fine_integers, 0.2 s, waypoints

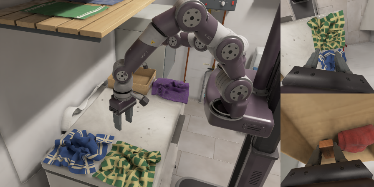R 697 -363 44, 45 1 -90, -2 100 0, 39. L 425 336 229, 0 0 -100, 34 94 0, 50. Base. Camera 142 968 812, 27 -79 -54, -94 -34 2
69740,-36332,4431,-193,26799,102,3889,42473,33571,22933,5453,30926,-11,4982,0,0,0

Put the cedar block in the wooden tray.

69870,-36310,3735,-202,26723,80,2496,42474,33571,22931,5453,30925,-31,4982,11,0,0
